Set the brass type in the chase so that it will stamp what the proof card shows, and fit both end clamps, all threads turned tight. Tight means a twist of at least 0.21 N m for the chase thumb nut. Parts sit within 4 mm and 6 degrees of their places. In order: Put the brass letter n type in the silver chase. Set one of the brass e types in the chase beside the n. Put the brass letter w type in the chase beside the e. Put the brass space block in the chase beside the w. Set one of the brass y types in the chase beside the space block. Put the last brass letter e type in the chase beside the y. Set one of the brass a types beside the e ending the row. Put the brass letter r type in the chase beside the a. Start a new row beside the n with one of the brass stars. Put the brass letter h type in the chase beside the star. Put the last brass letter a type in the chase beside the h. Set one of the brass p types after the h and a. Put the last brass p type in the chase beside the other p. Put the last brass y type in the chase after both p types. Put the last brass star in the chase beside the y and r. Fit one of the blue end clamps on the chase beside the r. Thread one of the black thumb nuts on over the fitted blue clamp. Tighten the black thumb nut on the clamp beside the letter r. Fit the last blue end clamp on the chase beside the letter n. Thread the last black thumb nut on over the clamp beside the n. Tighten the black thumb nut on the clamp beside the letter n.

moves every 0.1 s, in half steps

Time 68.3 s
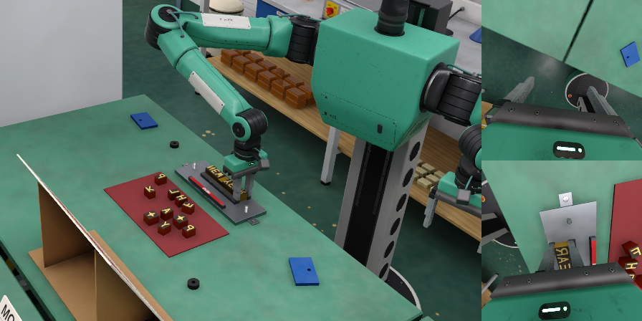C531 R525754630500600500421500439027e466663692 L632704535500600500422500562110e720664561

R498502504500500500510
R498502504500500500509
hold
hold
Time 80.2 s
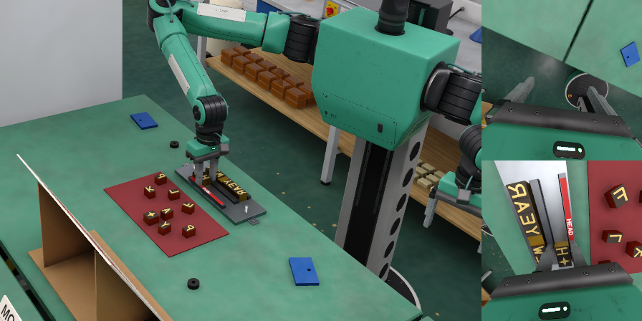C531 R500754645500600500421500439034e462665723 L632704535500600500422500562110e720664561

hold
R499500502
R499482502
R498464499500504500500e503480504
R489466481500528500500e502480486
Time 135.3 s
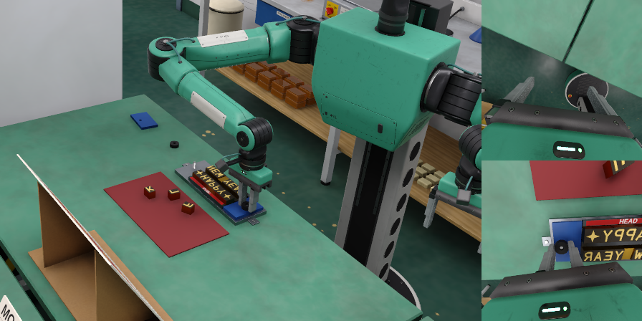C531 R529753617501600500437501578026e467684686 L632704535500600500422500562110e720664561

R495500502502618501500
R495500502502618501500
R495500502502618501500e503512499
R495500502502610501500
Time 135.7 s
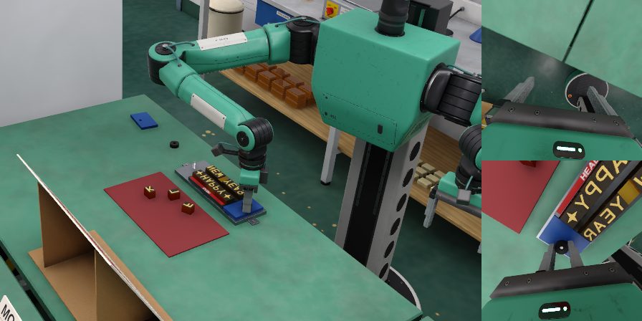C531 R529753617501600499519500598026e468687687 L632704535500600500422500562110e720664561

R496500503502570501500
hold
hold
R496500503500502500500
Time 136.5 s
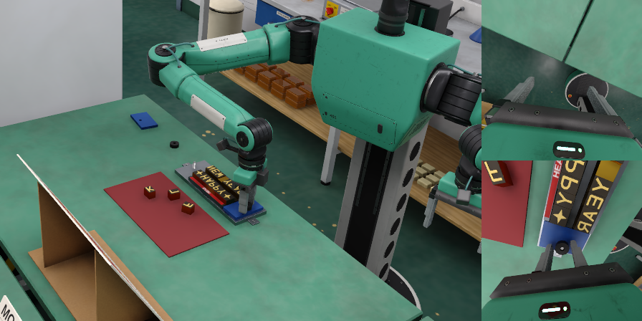C531 R528753617500600500534500594036e468688687 L632704535500600500422500562110e720664561

R498496504499386502500e498478495
R499496502498380499500
R501498503498380499500
R501498503499380502500e502486492
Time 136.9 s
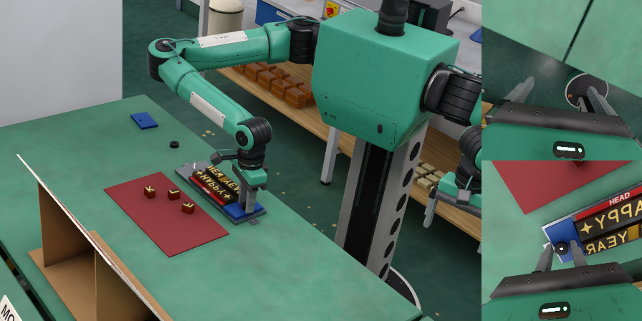C531 R528753617500600500459500591036e467684687 L632704535500600500422500562110e720664561

R501500503499380502500
R499498502498380499500e500480496
R498498504498382499500
R499498502497380501500
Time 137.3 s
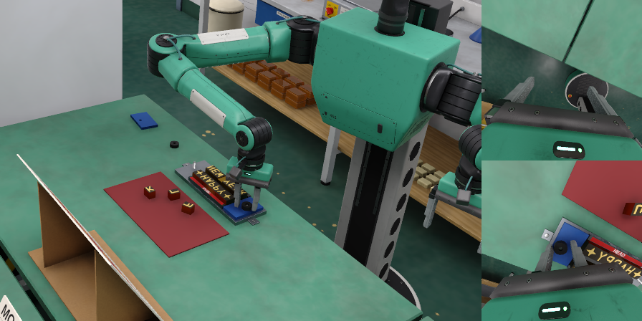C531 R528753617500600500401500514036e467681686 L632704535500600500422500562110e721664561

R501500503499380502500
R501498503500380500500
R499498502498382499500e503484495
R499498502498380499500 Le497506496
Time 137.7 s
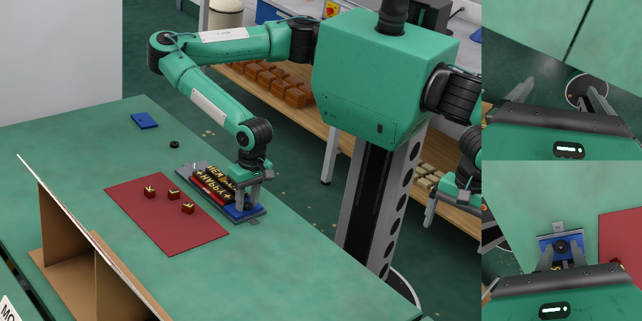C531 R528753617500600500427500431036e468678685 L632704535500600500422500562110e721663561

R501498503498380499500
R501498503500380500500
R499498502499380502500e500486496
R498500504497380501500
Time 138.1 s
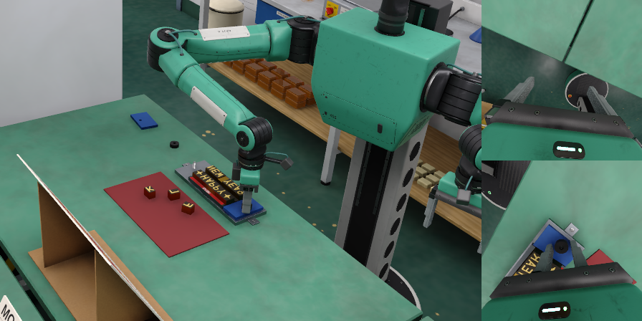C531 R528753617500600500508500400036e468675684 L632704535500600500422500562110e720664561

R501498503498380499500
R499498502500380500500e501488494
R499500502499380502500
R501500503497382501500
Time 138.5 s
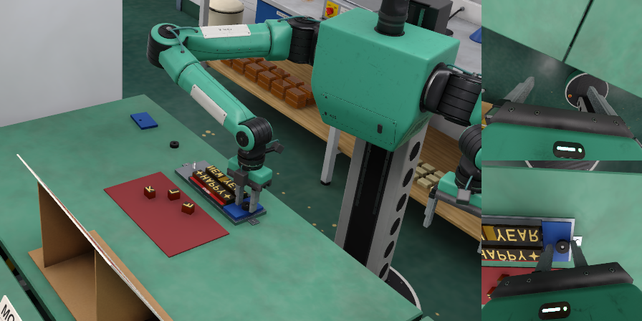C531 R528753617500600500583500445036e468673683 L632704535500600500422500562110e720665561

R501498503498382499500e501490498
R499498502500398500464
R499498502500480500500
R498498504502568501500
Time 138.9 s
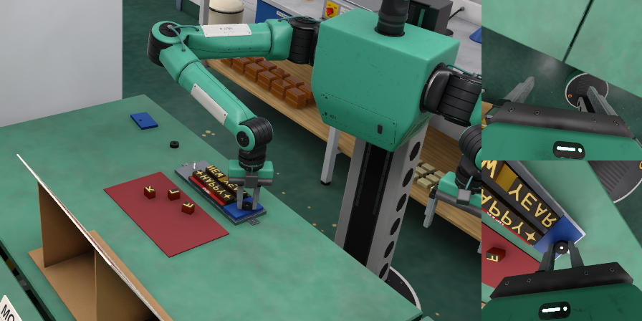C531 R528753617501600500600499500027e468672683 L632704535500600500422500562110e720665561

R496498503502612501500e501504498
R496498503502622501500
R496498503502622501500
R496498503502624501500
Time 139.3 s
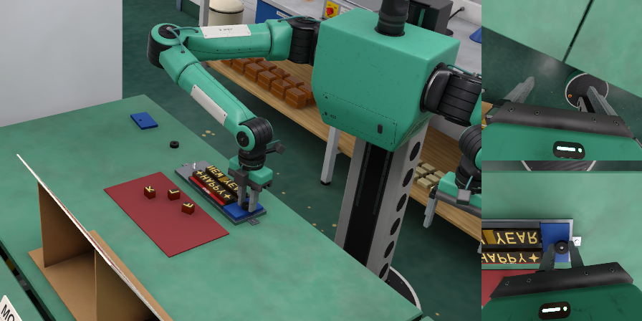C531 R528753617501600500566500425027e468674684 L632704535500600500422500562110e720665561

R496498503502624501500
R496498503502622501500e499510502
R496498503502622501500
R496498503502622501500
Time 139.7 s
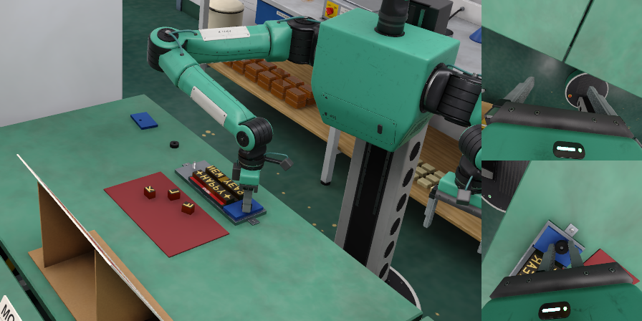C531 R528753617500600500482500402027e468676684 L632704535500600500422500562110e720665561

R496498503502622501500e498512504
R496498503502624501500
R496498503503624499500e499508502
R496498503503622499500 Le498494499
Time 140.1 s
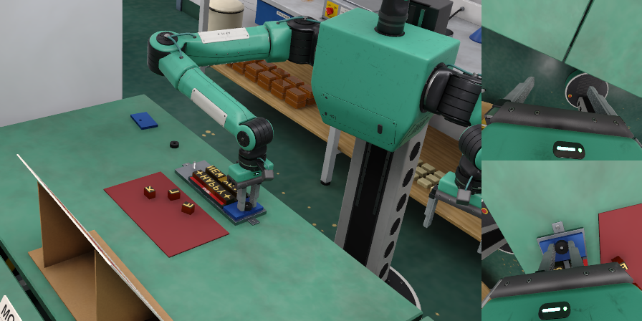C531 R528753617500600500412500453027e468679685 L632704535500600500422500562110e720665561

R496498503503622499500
R496498503500622500500
R496498503500622500500
R496498503500624500500
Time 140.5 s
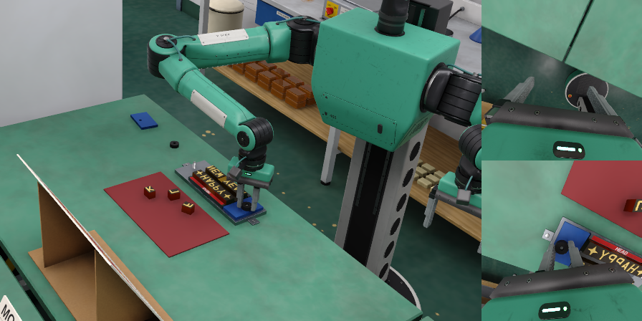C531 R529753617500600500408500539027e468682686 L632704535500600500422500562110e720664561

R496498503500622500500e500516504
R495498502503624499500
R495498502503624499500e501516503
R495498502500622500500
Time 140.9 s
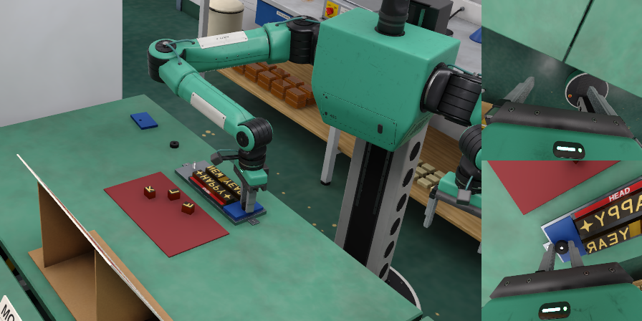C531 R529753617501600500473500596027e468686687 L632704535500600500422500562110e720664561

R495498502502624501500e501514503
R495498502502614501500
R495498502502574501500
hold
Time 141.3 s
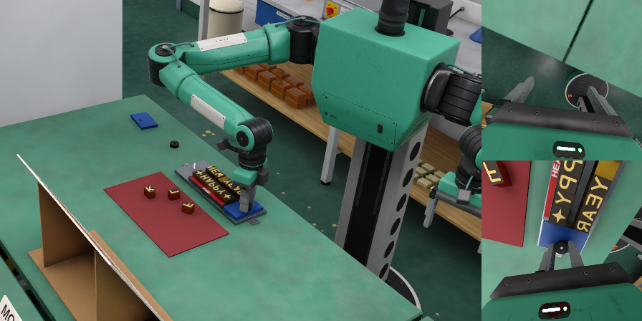C531 R529753617501600500546500589027e468689687 L632704535500600500422500562110e720664561

hold
hold
R496498503499454502510
R496498503499404502509e498480495
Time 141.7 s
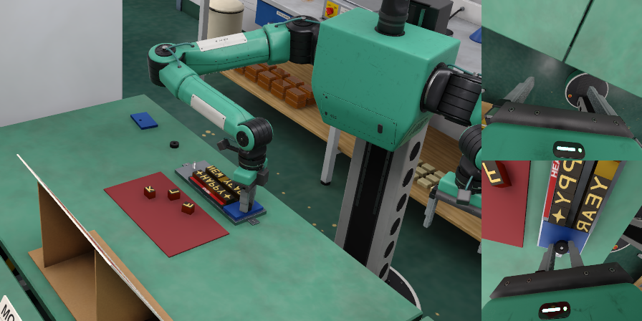C531 R529753617500600499535500594028e468688687 L632704535500600500422500562110e720664561

R496498503499384502500
R499498502499380502500
R501498503499380502500
R499498502500380500500e502484492
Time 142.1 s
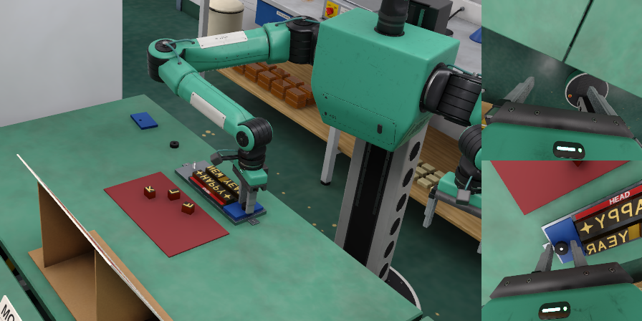C531 R528753617500600500450500587036e468685686 L632704535500600500422500562110e720664561

R501498503498380499500
R501498503498380499500
R498500504497380501500e500480496
R499498502497380501500
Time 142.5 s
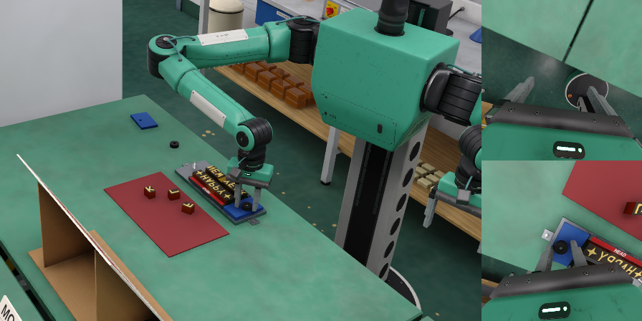C531 R528753617500600500401500514036e467681685 L632704535500600500422500562110e720664561

R499498502500380500500
R501498503500380500500
R501500503498382499500
R501498503498380499500e499484497
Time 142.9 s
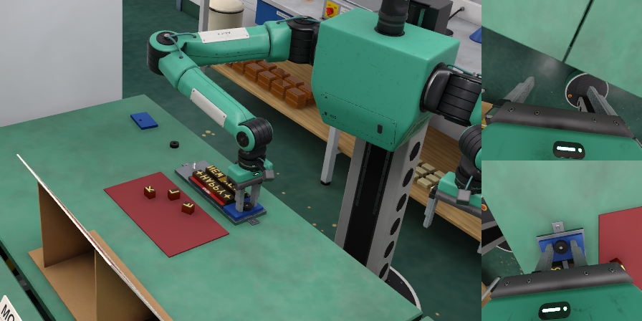C531 R528753617500600500427500432036e468679685 L632704535500600500422500562110e720664561

R498498504497380501500
R499498502497382501500
R499498502500380500500e503490493
R499498502500380500500
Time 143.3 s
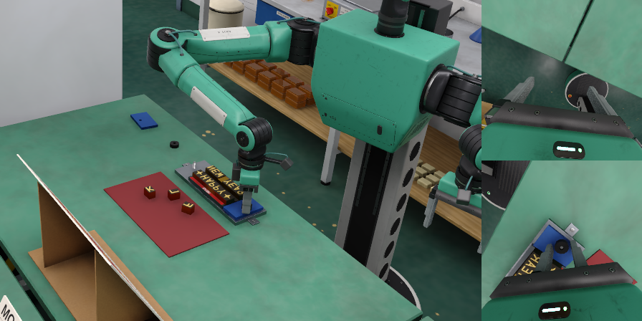C531 R528753617500600500508500400036e468676684 L632704535500600500422500562110e720664561

R499498502497380501500
R501500503497382501500e500488496
R501498503500380500500
R501498503500380500500
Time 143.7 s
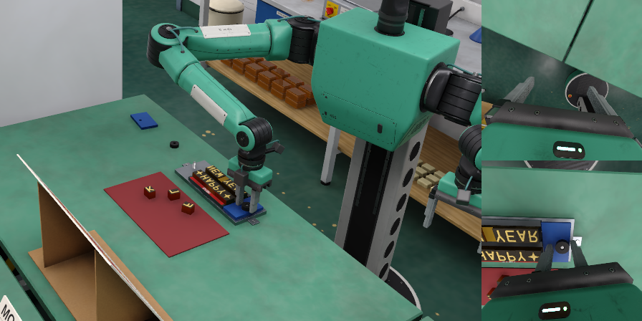C531 R528753617500600500576500435036e468673683 L632704535500600500422500562110e721664561

R499498502497380501500
R498500504497396501464e502486496
R500500504500480500500
R501498503503570499500
